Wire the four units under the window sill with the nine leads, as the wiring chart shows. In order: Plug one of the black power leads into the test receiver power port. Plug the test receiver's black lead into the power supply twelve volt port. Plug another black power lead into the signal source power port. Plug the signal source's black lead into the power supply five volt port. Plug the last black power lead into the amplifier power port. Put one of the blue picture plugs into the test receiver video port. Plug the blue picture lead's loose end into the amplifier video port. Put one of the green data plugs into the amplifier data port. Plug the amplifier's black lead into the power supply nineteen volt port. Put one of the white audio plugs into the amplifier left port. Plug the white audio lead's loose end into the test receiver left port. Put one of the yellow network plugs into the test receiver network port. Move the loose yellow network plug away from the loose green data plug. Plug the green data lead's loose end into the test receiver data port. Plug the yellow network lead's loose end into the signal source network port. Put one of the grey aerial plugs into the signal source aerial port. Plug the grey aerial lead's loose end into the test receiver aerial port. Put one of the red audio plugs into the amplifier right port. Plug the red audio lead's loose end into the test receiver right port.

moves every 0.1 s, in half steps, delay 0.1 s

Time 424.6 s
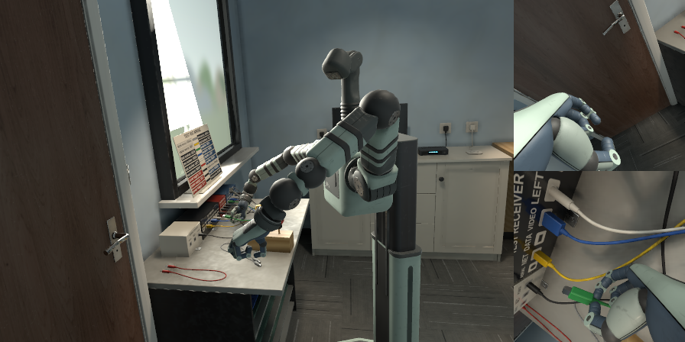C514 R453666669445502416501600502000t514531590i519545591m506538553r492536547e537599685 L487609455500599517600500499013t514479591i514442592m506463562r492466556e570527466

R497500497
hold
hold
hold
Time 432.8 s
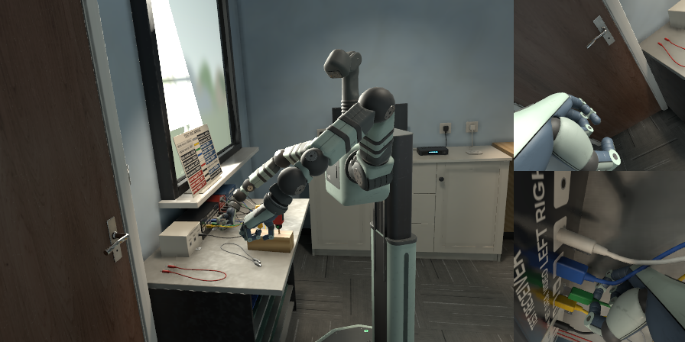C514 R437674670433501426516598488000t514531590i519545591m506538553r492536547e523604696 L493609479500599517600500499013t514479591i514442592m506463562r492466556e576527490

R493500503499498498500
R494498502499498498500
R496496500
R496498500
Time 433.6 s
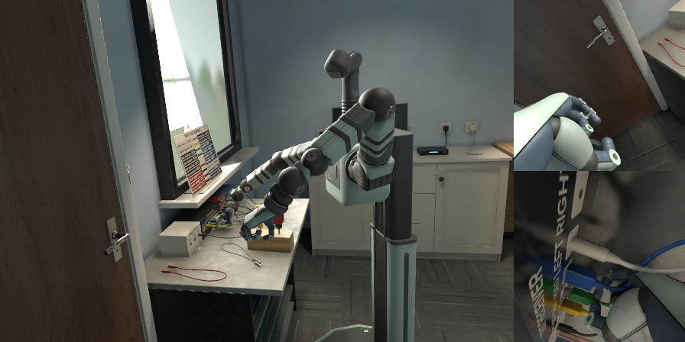C514 R435675671435502424518597487000t514531590i519545591m506538553r492536547e520606693 L493609479500599517600500499013t514479591i514442592m506463562r492466556e576527490

hold
R499496503501500502500t502509495i499492495
R498494505501504504500i499491495
R498492505504506505500
R500492506504508505500t503509495
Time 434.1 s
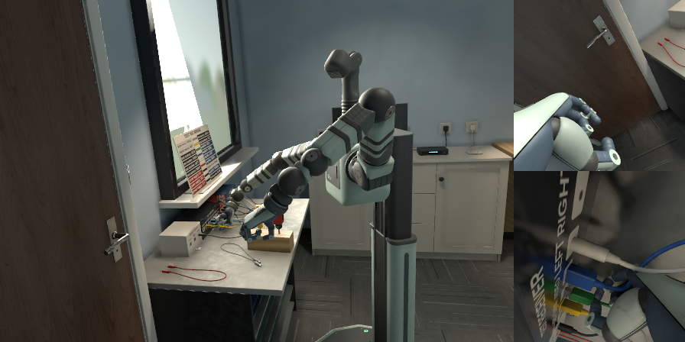C514 R435674672434502425517598487000t513531590i517545591m506538553r492536547e521606693 L493609479500599517600500499013t514479591i514442592m506463562r492466556e576527490

R499492507502508506500
R499494509502508506500
R495494509
R490494508
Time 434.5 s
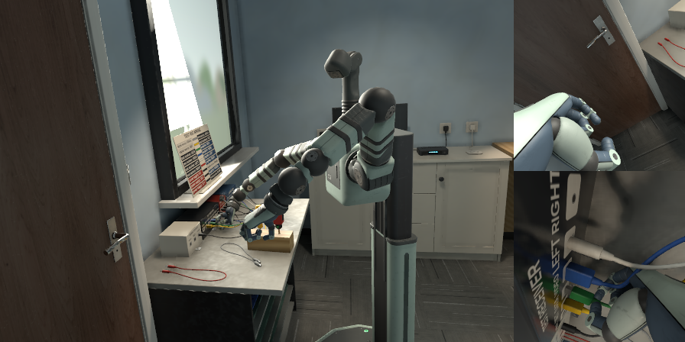C514 R435674672430501429513598488000t513531590i517545591m506538553r492536547e524604697 L493609479500599517600500499013t514479591i514442592m506463562r492466556e576527490

R487494510
R484492509501502502500
R482492509
R480490510
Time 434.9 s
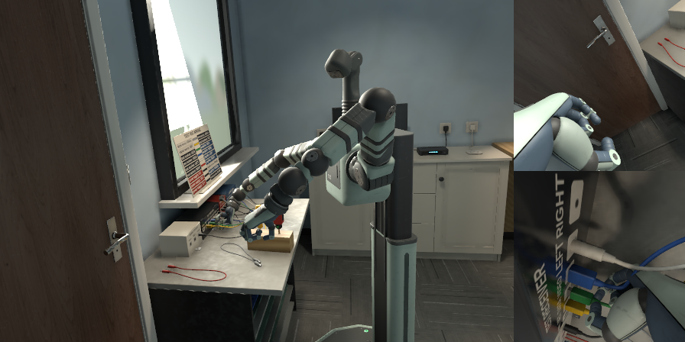C514 R434673673430502429514598489000t513531590i516545591m506538553r492536547e523605696 L493609479500599517600500499013t514479591i514442592m506463562r492466556e576527490

R480492508
R478490509
R478488509
hold
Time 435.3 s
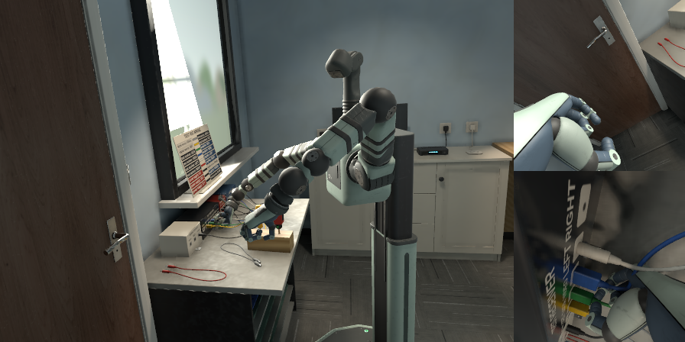C514 R433673673430502429514598488000t513532590i516545591m506538553r492536547e521606694 L493609479500599517600500499013t514479591i514442592m506463562r492466556e576527490

hold
R488492507
R495494504
R497496503t502505497i501495497m500500502r500500502
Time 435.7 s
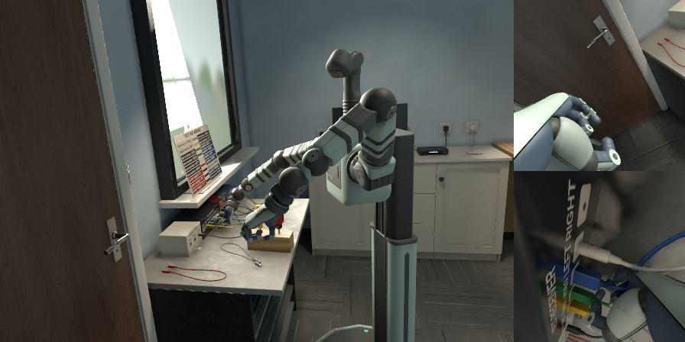C514 R433673673429502429514598488000t513532590i516546591m506538553r492536547e522605694 L493609479500599517600500499013t514479591i514442592m506463562r492466556e576527490

Rt501496501i499504500m500500505r500499504
Rt501491502i499510501m500499509r500499506
Rt500489502i498511501m500499507r500500506
Rt501491501i498509500r500499506
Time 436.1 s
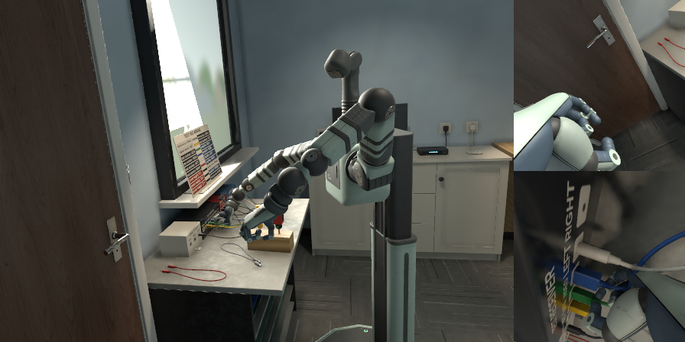C514 R433673674429501430513599489001t514529590i516549591m506537558r492535550e522605695 L493609479500599517600500499013t514479591i514442592m506463562r492466556e576527490

Rt500497499i499504499m500500502r500499506
Ri499501500
Ri500499500
hold
